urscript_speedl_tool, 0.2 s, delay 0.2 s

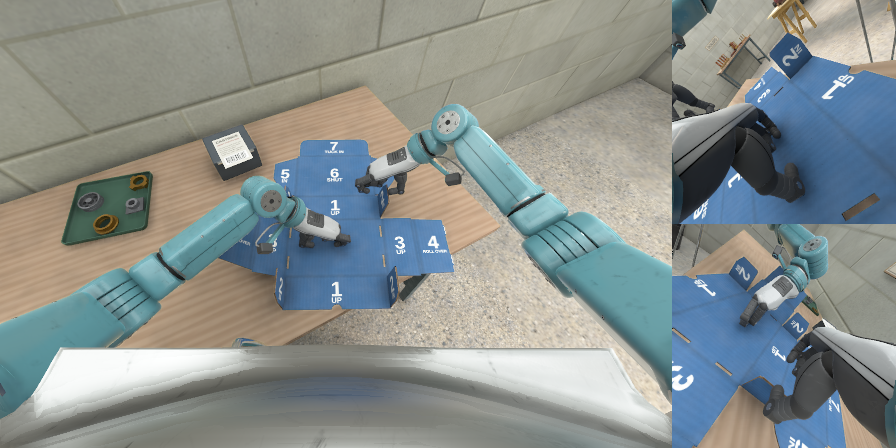R 104 526 390, -8 100 0, -100 -8 -2, 26, tips 17 19 106, 16 77 108, 6 43 74. L -29 596 282, 0 100 1, -100 1 -2, 29, tips 16 -17 107, 16 -78 107, 6 -43 74. Base. Head 0 60. Camera 595, 0 86 50, 100 0 0

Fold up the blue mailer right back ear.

speedl(in_tool([0.001, 0.118, 0.096, 0.00, 0.00, 0.00]), a=5) # right
rq_move(181) # right
set_thumb([-0.005, -0.006, 0.004]) # right
set_index([0.000, 0.000, 0.000]) # right
set_middle([0.000, 0.000, 0.000]) # right
speedl(in_tool([0.000, 0.000, 0.000, 0.00, 0.00, 0.00]), a=5) # left
rq_move(169) # left
set_thumb([0.003, 0.000, 0.005]) # left
set_index([0.000, 0.000, 0.000]) # left
set_middle([0.000, 0.000, 0.000]) # left
set_base([0.000, 0.000, 0.00])
set_head([0.00, 0.00])
